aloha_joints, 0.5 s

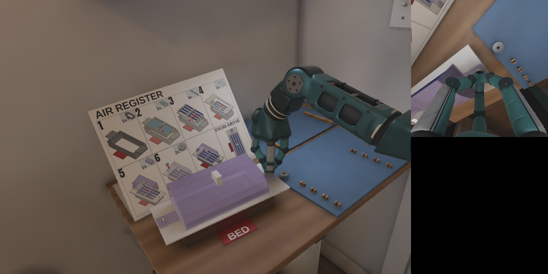R joints -13 -13 118 14 -66 164, 354 95 83, 0 5 -100, -88 -48 -2, 0, tips 0 -6 152, 5 3 151, -5 3 152. Torso joints 803. Base. Camera -157 422 525, 83 -27 -49, -37 -92 -12
[-0.225, -0.227, 2.062, 0.238, -1.153, 2.863, 0.00, 0.000, -0.006, 0.152, 0.005, 0.003, 0.151, -0.005, 0.003, 0.152, 0.803, 0.000, 0.000, 0.000]

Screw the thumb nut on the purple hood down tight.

[-0.053, -0.103, 1.950, 0.722, -1.619, 1.948, 0.28, 0.000, 0.023, 0.132, -0.028, -0.016, 0.120, 0.029, -0.017, 0.120, 0.803, 0.000, 0.000, 0.000]
